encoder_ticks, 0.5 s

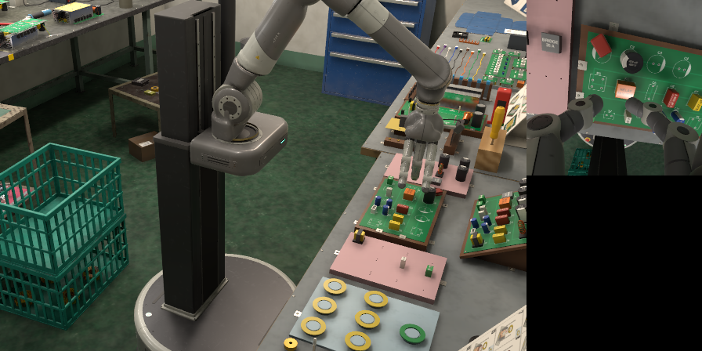R joints -8 22 4 105 -19 63 77, 570 97 105, 0 -1 -100, 16 -99 1, 28, tips 0 -27 176, 30 124 158, 0 25 178, -30 125 157. Torso joints 655. Base. Camera 777 -1396 881, -36 79 -49, 90 43 3
1960,2298,2093,3240,1828,2760,2925,28,0,-27,176,30,124,158,0,25,178,-30,125,157,655,0,0,2048

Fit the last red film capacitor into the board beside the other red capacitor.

1875,2366,2010,3140,1847,2807,3297,40,0,-33,176,30,125,157,0,30,178,-30,125,156,655,0,0,2048
